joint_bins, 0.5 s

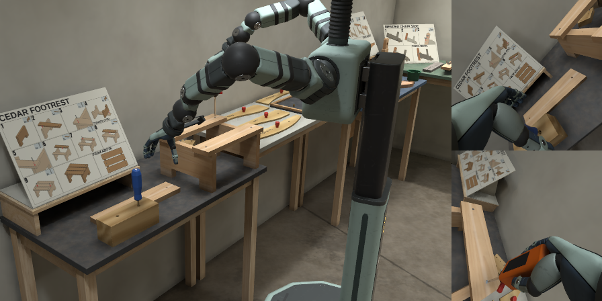R joints 133 41 44 102 39 -1 -42, 574 -208 336, 1 3 -100, 97 24 2, 36, tips 8 15 104, 18 62 105, 4 64 105, -11 66 102. L joints 139 61 15 113 23 10 -60, 496 342 216, 0 0 -100, -99 17 0, 81, tips 12 11 103, 17 -90 104, 3 -90 105, -11 -90 102. Torso joints 806. Base. Camera -245 1576 832, 36 -85 -38, -92 -40 2

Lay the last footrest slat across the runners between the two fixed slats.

136 125 130 120 133 116 127 66 128 127 128 128 128 128 128 128 128 128 128 128 127 128 128 128 128 128 128 255 128 128 128 128 128 128 128 128 128 128 128 128 128 128 128 128
